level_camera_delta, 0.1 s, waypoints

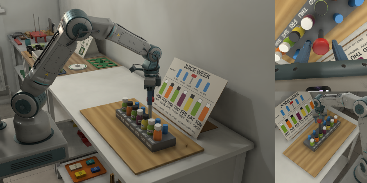R 64 575 1280, 1 100 0, 18 0 98, 50. Base. Camera 1576, 0 38 92, 100 -1 0

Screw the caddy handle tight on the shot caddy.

R500500500500497500500
